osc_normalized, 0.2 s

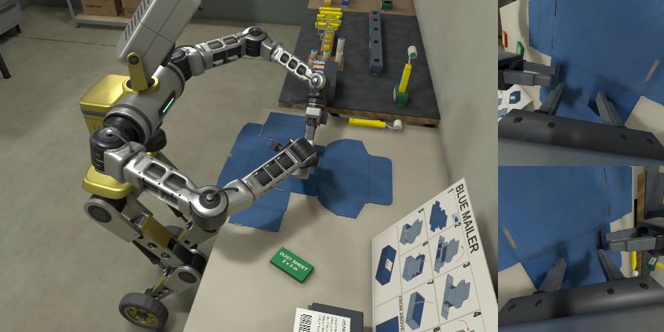R 514 60 835, 0 64 -77, 1 77 64, 60. L 515 160 833, -1 -64 -77, 1 77 -64, 60. Base. Camera 579 -882 1658, -19 72 -66, 97 24 -1

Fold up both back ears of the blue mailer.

[-0.003, -0.001, -0.056, -0.005, -0.004, 0.001, -0.09, -0.003, -0.002, -0.052, 0.000, 0.000, 0.000, -0.09, 0.000, 0.000, 0.000]
